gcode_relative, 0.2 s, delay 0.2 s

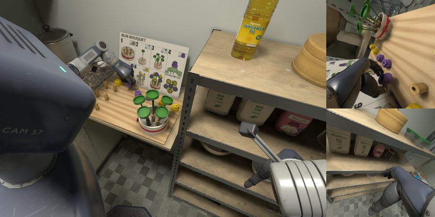R 422 -240 285, 9 14 -99, 98 -18 6, 96, tips 15 -12 123, 21 106 124, 4 106 125, -13 107 122, -28 104 102. L 492 531 79, 40 7 -91, -18 98 0, 33, tips 15 -23 124, 23 -71 125, 6 -71 125, -10 -42 59, -22 -41 54. Base. Camera 97 -196 699, 47 50 -72, 75 -66 3

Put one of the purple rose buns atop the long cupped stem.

T1 G91 G1 X-0.3 Y-0.3 Z0.1
T2 G91 G1 X-8.1 Y-37.6 Z31.4 A0.1 B0.0 C-1.0 S17.9
